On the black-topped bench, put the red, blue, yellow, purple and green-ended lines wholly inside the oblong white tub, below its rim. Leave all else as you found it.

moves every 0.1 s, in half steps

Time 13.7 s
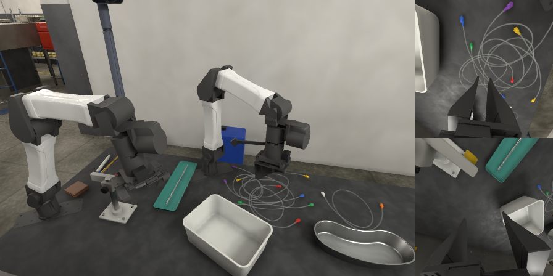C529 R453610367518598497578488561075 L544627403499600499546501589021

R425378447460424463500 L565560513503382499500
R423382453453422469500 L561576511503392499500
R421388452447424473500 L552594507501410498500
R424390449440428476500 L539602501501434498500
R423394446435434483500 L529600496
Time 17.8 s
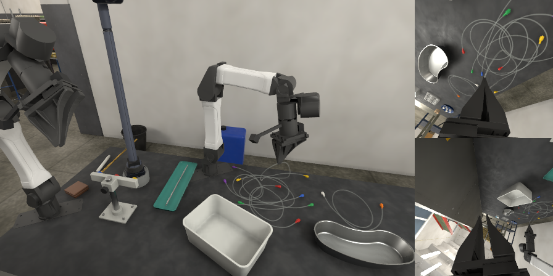C529 R423562347557569455505552586012 L559610403518598490469516594000

L469288519452508447500
L477288507450510441500
L481296498451512444500
L479300488452514447500
L472300480452516451500
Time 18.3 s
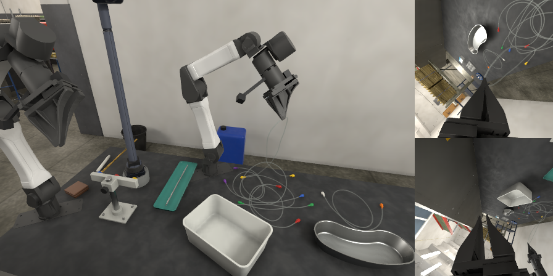C529 R423562347557569455505552586012 L558571404553576463485551585000

L465296470449518454500
L454294461446520459500
L447302449441522466500
L445318434436524477500
L438342420434528491500
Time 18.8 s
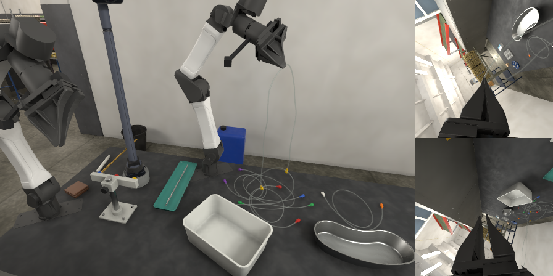C529 R423562347557569455505552586012 L553536399568543440512574567000

L432360409432534499500
L428380400434538509500
L429406403443536518500
L431432408454534527500
L433456411465532532500
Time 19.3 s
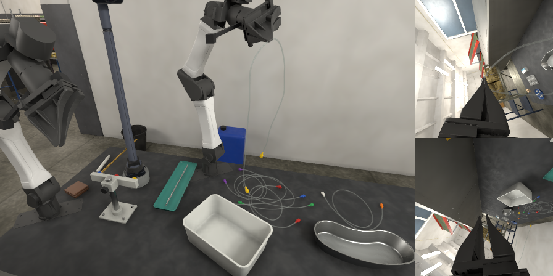C529 R423562347557569455505552586012 L537517382548521415521592534000

L441474413476528533500
L451488415483522532500
L464494421488516530500
L475496431491510524500
L483494441492506521500
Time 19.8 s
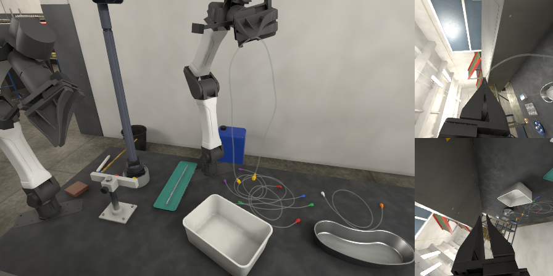C529 R423562347557569455505552585012 L526516370528520406510596524000

L488492450492504516500
L492492461
L498492471494500508500
L504494478
hold
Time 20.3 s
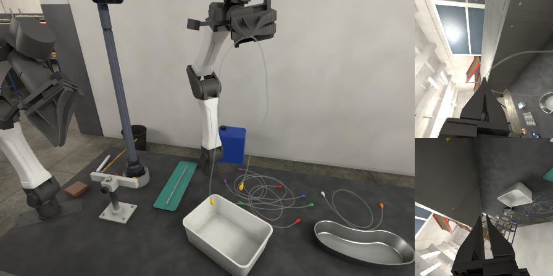C529 R423562347557569455505552585012 L523515366524520405506597522000

hold
hold
hold
hold
hold
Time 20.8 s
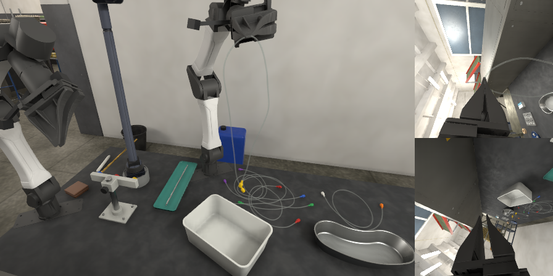C529 R423562347557569455505552585012 L523515365524519405506598521000

hold
hold
hold
hold
hold
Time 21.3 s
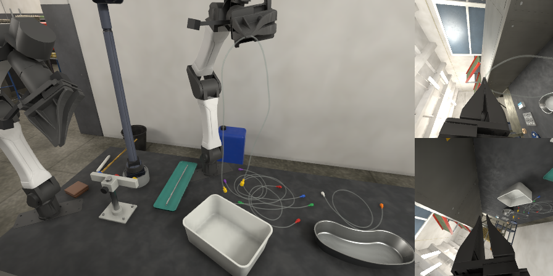C529 R423562347557569455505552585012 L523515365524519405506598521000

hold
hold
hold
hold
hold
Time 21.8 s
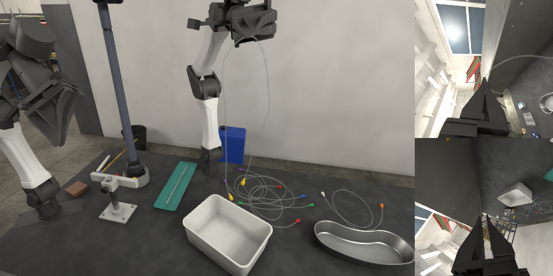C529 R423562347557569455505552585012 L523515365524519405506598521000

hold
hold
hold
hold
hold
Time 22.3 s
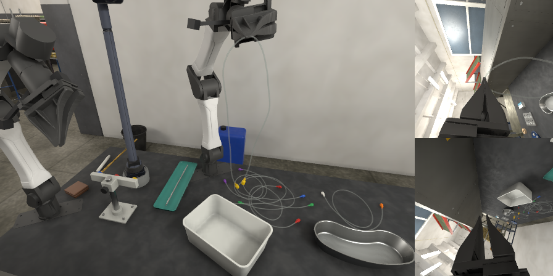C529 R423562347557569455505552585012 L523515365524519405506598521000

hold
hold
hold
hold
hold
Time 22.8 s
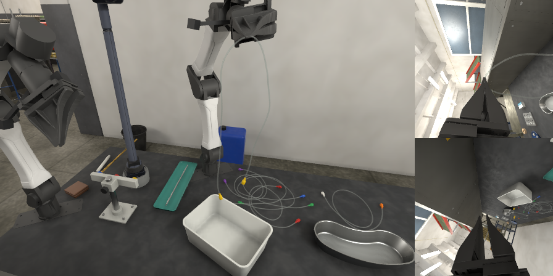C529 R423562347557569455505552585012 L523515365524519405506598521000

hold
hold
hold
hold
hold
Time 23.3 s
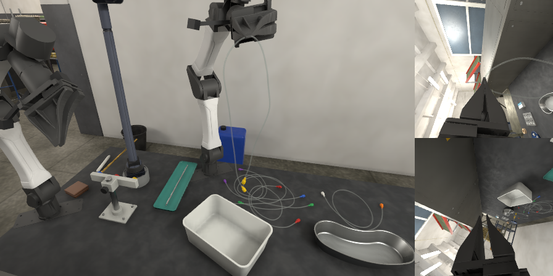C529 R423562347557569455505552585012 L523515365524519405506598521000

hold
hold
hold
hold
hold
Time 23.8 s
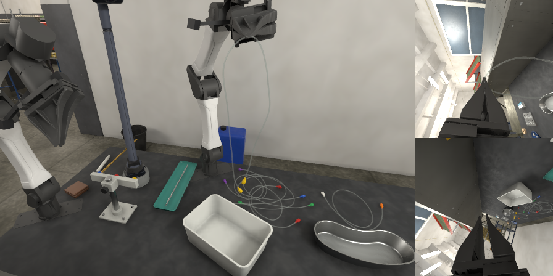C529 R423562347557569455505552585012 L523515365524519405506598521000

hold
hold
hold
hold
hold
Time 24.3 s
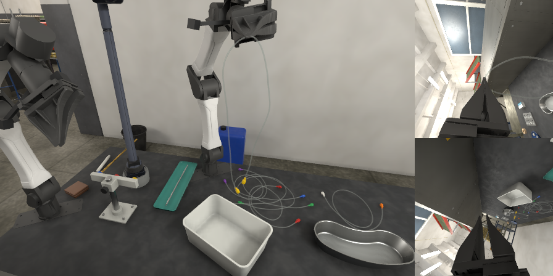C529 R423562347557569455505552585012 L523515365524519405506598521000

hold
hold
hold
hold
hold
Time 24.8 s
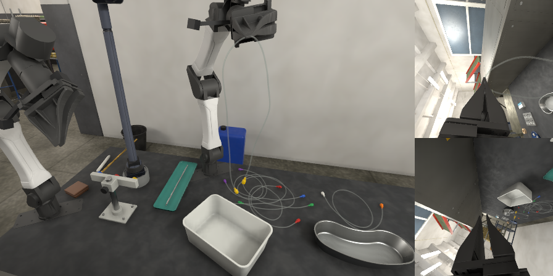C529 R423562347557569455505552585012 L523515365524519405506598521000

hold
hold
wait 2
L494528493513502506500
L478560499528506511500
L460606505547512518500
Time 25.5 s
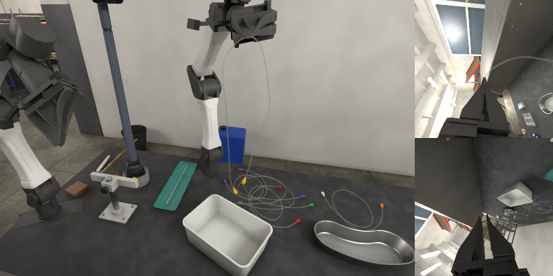C529 R423562347557569455505552585012 L523515365524520405505597522000

L445646514563514525500
L438674519571514527500
L436690514574512526500
L443688495572508521500
L454666472563504516500
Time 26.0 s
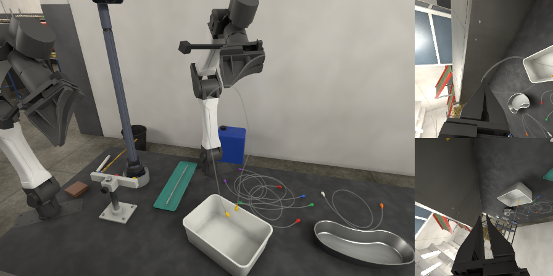C529 R423562347557569455505552585012 L511543364506557418496582556000

L470646442556500508500
L488642413552500502500
L504652387554504494500
L516664377553512485500
L529660381546528473500
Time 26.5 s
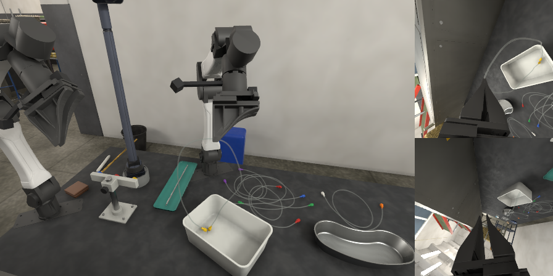C529 R423562347557569455505552585012 L507568349500580440497560580000

L538642390534546461500
L553626401521566450500
L567616410512584442500
L588610415503598433500
L608602420495608425500
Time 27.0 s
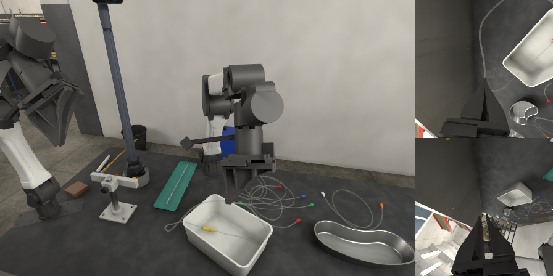C529 R423562347557569455505552585012 L514594332502590457536539585000

L632592430492614419500
L647584436492618413500
L646584452502620410500
L635586471515624412500
L597584501532628422500
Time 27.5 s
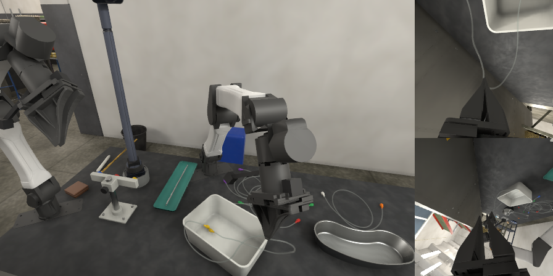C529 R423562347557569455505552585012 L534606323512586450589513543000

L552580535549632437500
L507578570564632453500
L477580597575632467500
L449586618581628478500
L435592624581622487500
